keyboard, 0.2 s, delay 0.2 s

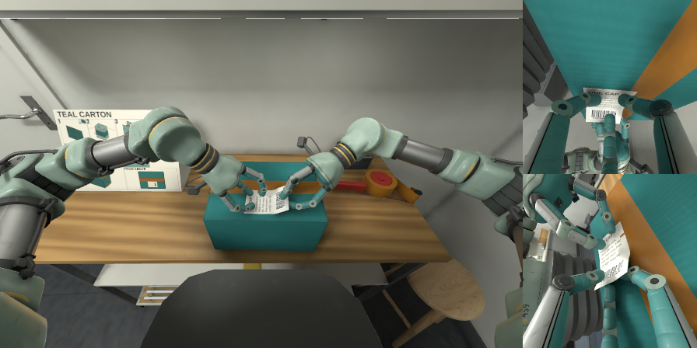R 66 377 295, -78 53 -34, 49 85 21, 21, tips 0 -17 146, 19 10 148, -15 8 146. L -21 377 300, 57 82 7, -51 28 81, 29, tips 0 22 146, 20 -11 147, -20 -11 147. Base. Head 0 45. Camera 1368, 0 70 71, 100 0 0

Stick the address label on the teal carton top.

R> d7 r1 x1 index -1 -1 -1 middle -1 1 0 L> r1 z11
